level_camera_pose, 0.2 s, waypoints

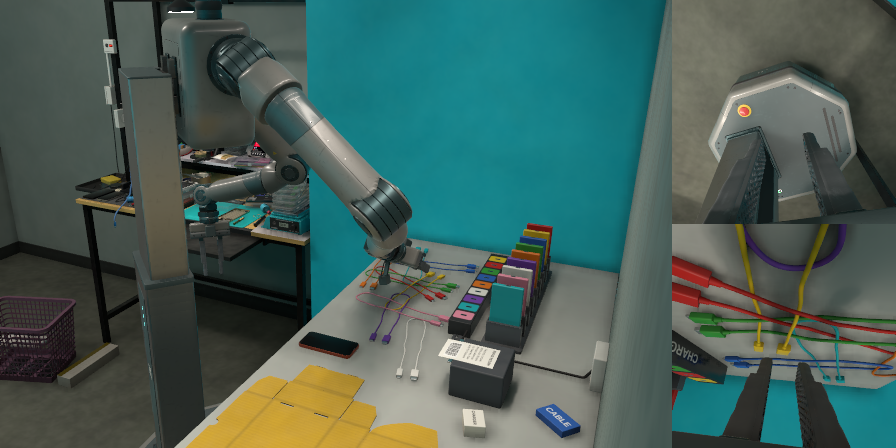R 240 734 1635, 51 56 66, -79 -1 61, 25. L -414 869 1905, 6 97 -23, 97 0 26, 40. Base. Camera 1605, 0 35 94, 100 0 0
R560684659551556566421499561025 L396717726506597477597500526040 B500500500

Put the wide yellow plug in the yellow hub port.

R563684663552556564422500563025 L396717726506597478597500526040
